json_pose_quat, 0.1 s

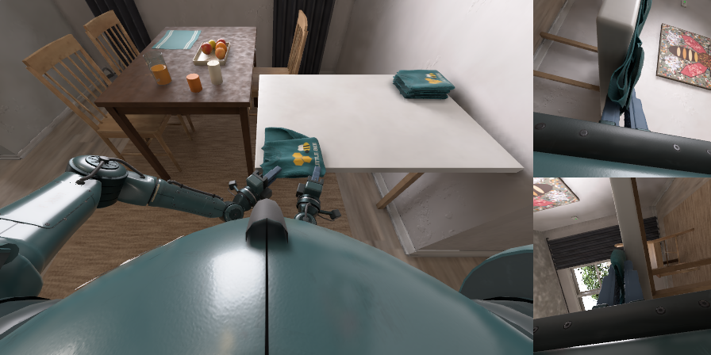R 483 -171 788, 94 -33 -5, -5 -1 -100, 8. L 483 -36 789, 74 -67 -3, 5 0 100, 8. Base. Head 0 54. Camera 102 0 1286, 58 0 -81, 0 -100 0
{"right": {"position": [0.483, -0.171, 0.788], "rotation": [0.392, -0.424, 0.586, -0.568], "gripper": 0.008}, "left": {"position": [0.483, -0.036, 0.789], "rotation": [0.640, 0.652, 0.301, 0.271], "gripper": 0.008}, "base": [0.000, 0.000, 0.000], "head": [0.001, 0.948]}

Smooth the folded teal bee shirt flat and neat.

{"right": {"position": [0.483, -0.171, 0.787], "rotation": [0.391, -0.424, 0.586, -0.569], "gripper": 0.006}, "left": {"rotation": [0.642, 0.650, 0.298, 0.275], "gripper": 0.006}}
